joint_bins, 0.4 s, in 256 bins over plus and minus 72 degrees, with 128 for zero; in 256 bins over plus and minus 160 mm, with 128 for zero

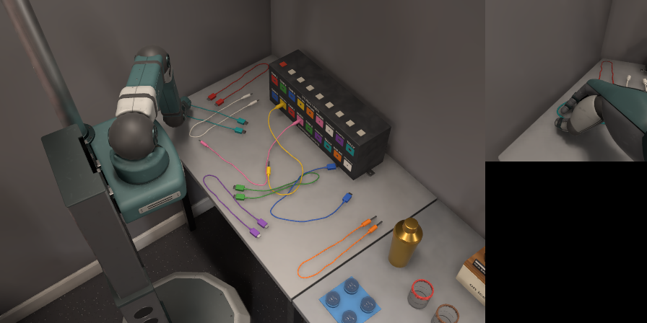R joints -63 93 76 -42 55, 311 566 14, -24 60 -76, 93 38 0, 4, tips 15 33 124, 16 61 125, 6 43 75. Torso joints 929. Base. Camera -37 -884 1497, 24 57 -78, 89 -46 -6

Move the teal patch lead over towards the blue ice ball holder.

123 125 142 116 128 13 128 128 128 128 128 128 128 128 128 128 128 128 128
